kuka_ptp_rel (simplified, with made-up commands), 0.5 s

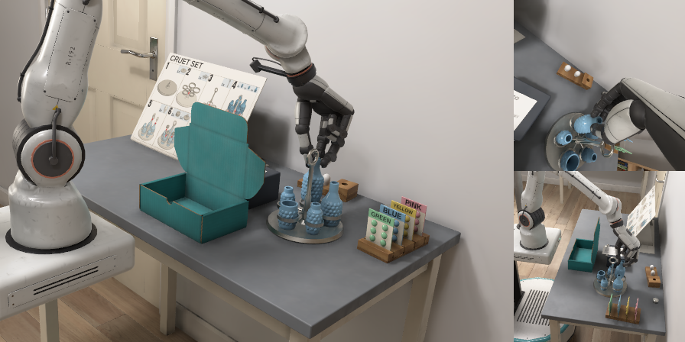R joints 22 9 106 -17 40 -22, 597 -230 950, -17 -18 -97, 97 -19 -14, 10, tips 20 49 176, 34 79 178, 9 81 177, -14 61 80, -31 59 72. Torso joints 426. Base. Camera -476 -986 1388, 71 62 -35, 68 -73 8

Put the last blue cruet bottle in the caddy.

PTP_REL {A1 1.48, A2 -0.36, A3 2.95, A4 6.62, A5 -6.01, A6 -2.25}
GRIP(0.0)
